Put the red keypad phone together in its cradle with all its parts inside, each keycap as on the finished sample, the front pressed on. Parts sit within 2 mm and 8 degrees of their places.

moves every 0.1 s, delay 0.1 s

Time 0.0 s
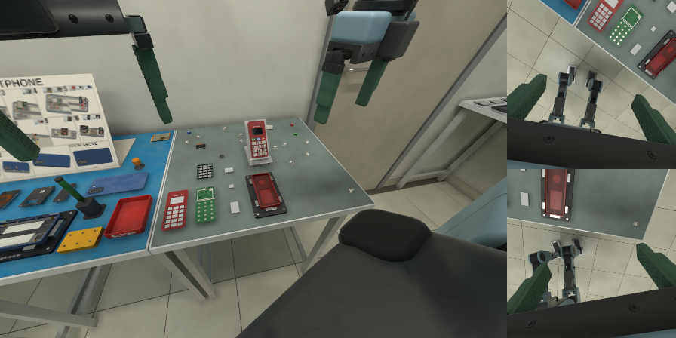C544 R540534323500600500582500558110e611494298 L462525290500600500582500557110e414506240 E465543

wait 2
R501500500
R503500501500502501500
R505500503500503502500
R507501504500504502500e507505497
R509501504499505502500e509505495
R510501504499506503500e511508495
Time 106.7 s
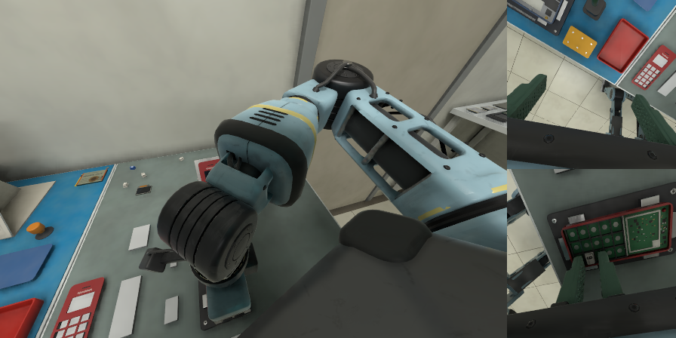C544 R491594271500600500472500596019e538530331 L388551232500600500582500558110e378529163 E465543

R511494518500499500500
R515495526500498500505
R518497533500497500500
R521498538500497500497
R522500539500498500500
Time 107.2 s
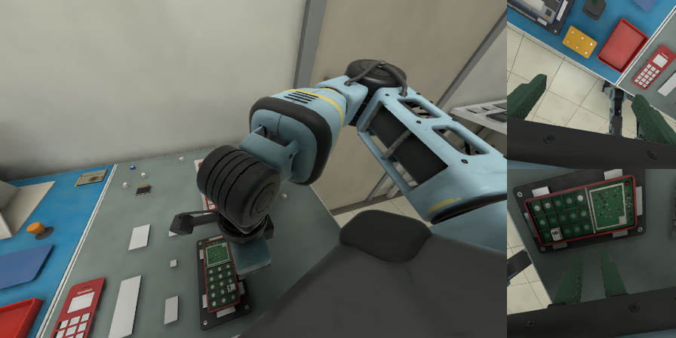C544 R498591284500600500468500595024e553530334 L388551232500600500582500558110e378529163 E465543

R521502539500498500500e549505499
R522503539501497500500e546504495
R524503540501497500500
R526502539500497499500
R524500537500497499500
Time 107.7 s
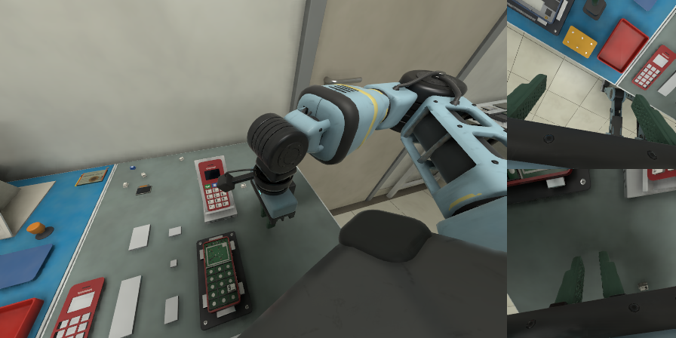C544 R511592306500600500464500593021e580534333 L388551232500600500582500557110e378529163 E465543

R522502536501498500505
R520504534501498500500
R517506529
R514507524500499500497
R510508517500499500500
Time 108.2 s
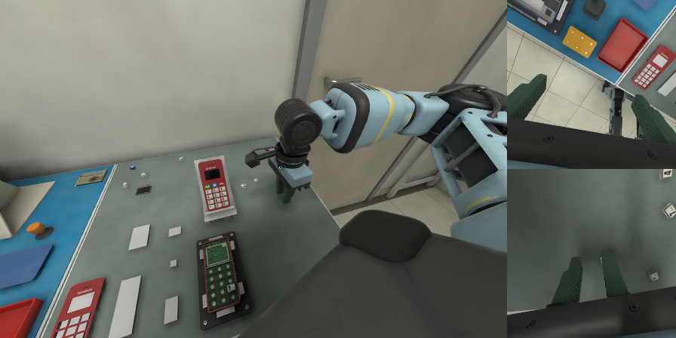C544 R521594323500600500460500592026e597538328 L388551232500600500582500558110e378529163 E465543

R506508511e507500497
R503507506
R501504504501500500500
hold
hold
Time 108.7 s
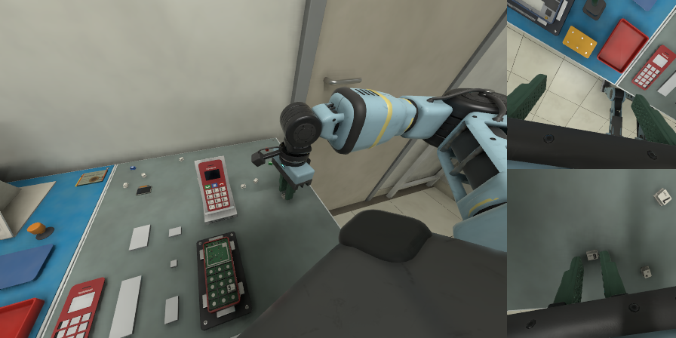C544 R524598328500600500459500591023e601539326 L387551232500600500582500558110e378529163 E465543

hold
R500501500
R500503500
R499504501
R499504501500501500500
R499504500
R500504500
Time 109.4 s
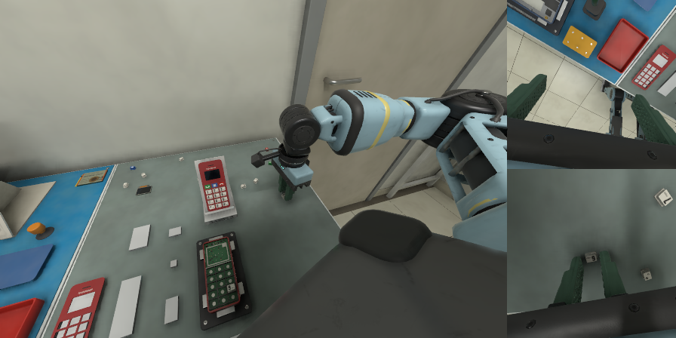C544 R524599328500600500460500592023e600540327 L387551232500600500582500558110e378529163 E465543

hold
hold
hold
R501499500
R502499501
hold
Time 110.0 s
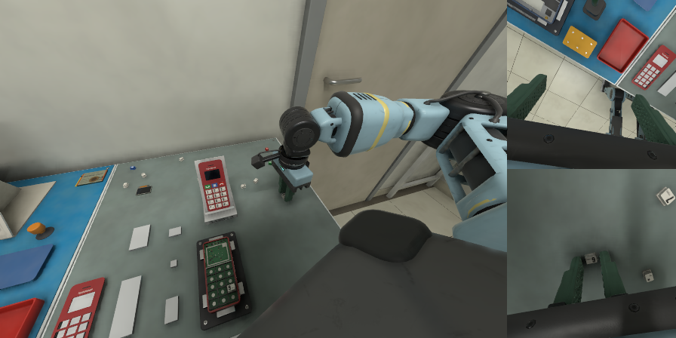C544 R524600328500600500460500592023e601540327 L387551232500600500582500558110e378529163 E465543

hold
R500500500
hold
R500500500500500500497
hold
R500500500500500500497
hold
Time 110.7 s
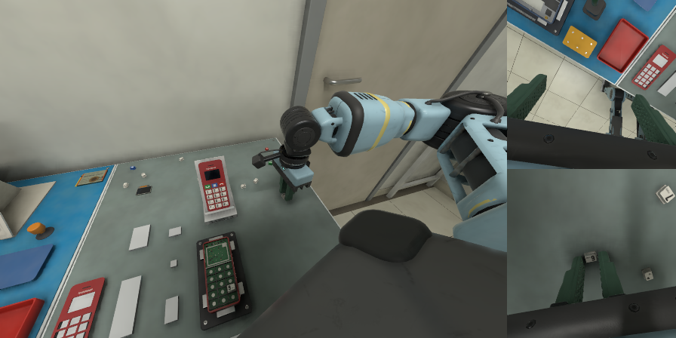C544 R524600329500600500460500592020e601540326 L387551232500600500582500558110e378529163 E465543

R500500500500500500497
hold
R500500500500500500497
hold
R500500500500500500497
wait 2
R500498499
R499495498500499500500
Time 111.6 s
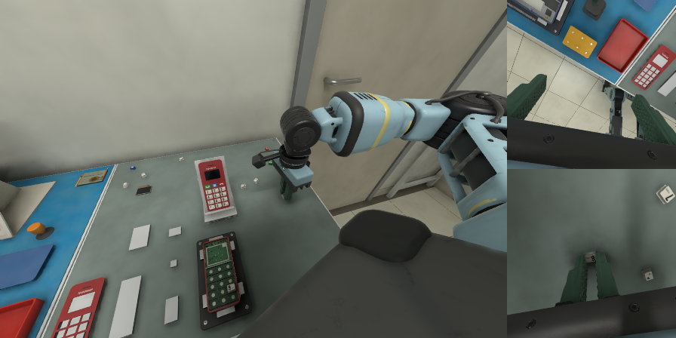C544 R524600329500600500460500592013e601540326 L387551232500600500582500558110e378529163 E465543

R497491497500497500500
R496488494500495500500
R493486489500491500500
R490485484500487500500
R487489480500484500500
